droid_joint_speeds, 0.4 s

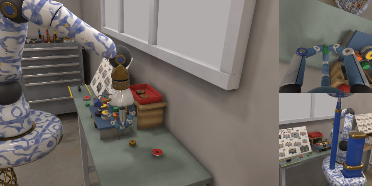R joints 37 25 38 105 -18 56 -91, 499 -56 97, 2 -1 -100, -16 99 -1, 16, tips 0 -16 146, 14 8 145, -14 8 146. Torso joints 493. Base. Camera 567 -746 502, -1 93 -37, 100 2 2

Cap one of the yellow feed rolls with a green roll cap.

[-0.40, -0.52, -0.04, 0.40, 0.37, -0.01, 1.53, 0.99, 0.000, 0.000, 0.000, 0.000, 0.000, 0.000, 0.000, 0.000, 0.000, 0.000, 0.000, 0.000, 0.000]
